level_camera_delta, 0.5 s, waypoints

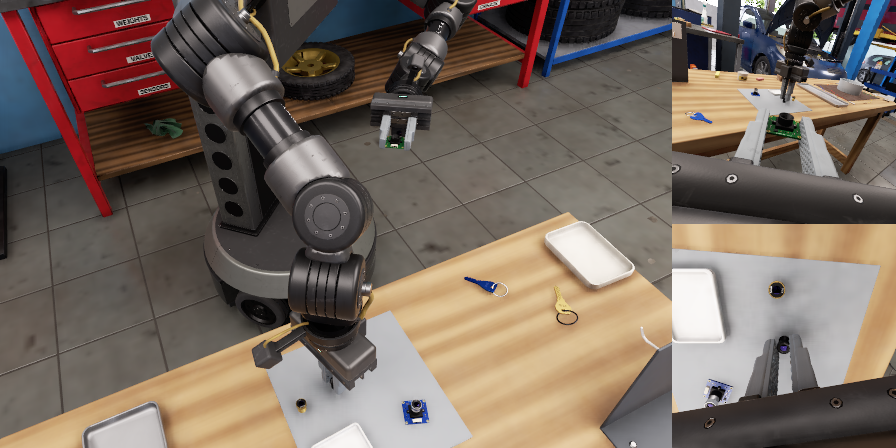R -28 648 351, 0 100 0, -67 -1 74, 13. L 82 539 741, -20 0 -98, -98 0 20, 31. Camera 1393, -3 71 71, 100 4 0

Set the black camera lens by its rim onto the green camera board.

R503453506499499500496 L500500500500500500494
